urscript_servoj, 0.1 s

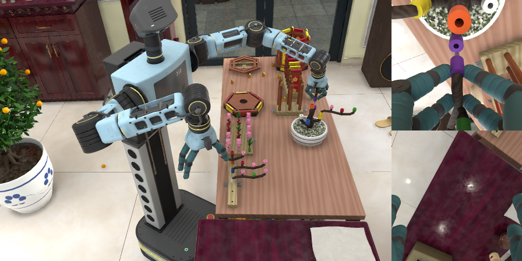R joints 132 56 -108 95 114 -105 -23, 455 -286 465, 0 0 -100, 47 88 0, 112, tips 19 -66 131, 19 66 131, -19 66 131, -19 -66 131. L joints 98 61 -115 66 84 -79 13, 517 544 216, -3 29 -96, -99 -11 0, 8, tips 19 13 130, 19 -12 131, -19 -8 131, -19 13 130. Torso joints 761. Base. Camera 907 -858 1197, -49 59 -64, 82 57 -9
servoj([2.2964, 0.9778, -1.8912, 1.6600, 1.9915, -1.8251, -0.4050]) # right
rq_move(0) # right
set_thumb([0.019, -0.066, 0.131]) # right
set_index([0.019, 0.066, 0.131]) # right
set_middle([-0.019, 0.066, 0.131]) # right
set_ring([-0.019, -0.066, 0.131]) # right
servoj([1.7091, 1.0677, -2.0016, 1.1462, 1.4660, -1.3722, 0.2207]) # left
rq_move(236) # left
set_thumb([0.019, 0.013, 0.130]) # left
set_index([0.019, -0.012, 0.131]) # left
set_middle([-0.019, -0.008, 0.131]) # left
set_ring([-0.019, 0.013, 0.130]) # left
set_torso([0.761])
set_base([0.000, 0.000, 0.0000])

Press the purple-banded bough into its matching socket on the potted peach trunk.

servoj([1.7069, 1.0684, -2.0020, 1.1502, 1.4624, -1.3681, 0.2244]) # left
rq_move(255) # left
set_thumb([0.019, -0.009, 0.120]) # left
set_index([0.019, 0.020, 0.111]) # left
set_middle([-0.019, 0.021, 0.112]) # left
set_ring([-0.019, -0.015, 0.114]) # left
set_base([0.000, 0.000, -0.0004])
